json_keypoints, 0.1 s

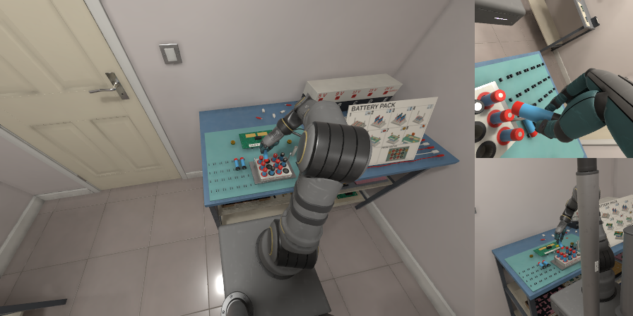R 401 -40 155, 19 9 -98, -28 96 3, 6, tips 13 25 105, 13 50 106, 6 37 53. Base. Camera 13 145 651, 60 -11 -79, -18 -98 0
{"arm": {"points": [378.1, -50.8, 272.2, 405.0, -52.5, 154.6, 397.6, -27.2, 155.5], "thumb": [12.8, 24.6, 104.7], "index": [13.3, 50.0, 105.5], "middle": [5.5, 37.1, 53.2]}, "base": [0.0, 0.0, 0.000]}

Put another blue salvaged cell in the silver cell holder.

{"arm": {"points": [328.3, -116.3, 268.7, 381.8, -100.5, 161.9, 374.2, -82.0, 162.7], "thumb": [13.9, 36.6, 101.5], "index": [15.1, 39.0, 101.6], "middle": [5.5, 37.1, 53.1]}, "base": [-0.1, 0.1, 0.000]}
